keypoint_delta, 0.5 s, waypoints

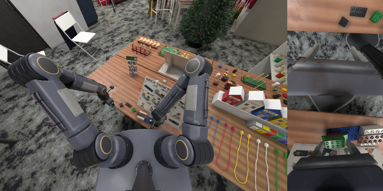R 102 770 239, 6 99 13, -92 0 40, 74. L -282 724 359, 0 100 0, 81 0 -59, 107. Base. Head 0 58. Camera 835, 0 85 53, 100 0 0

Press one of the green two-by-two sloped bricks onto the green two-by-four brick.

R501471500474500511525500489 L500500500 E500499
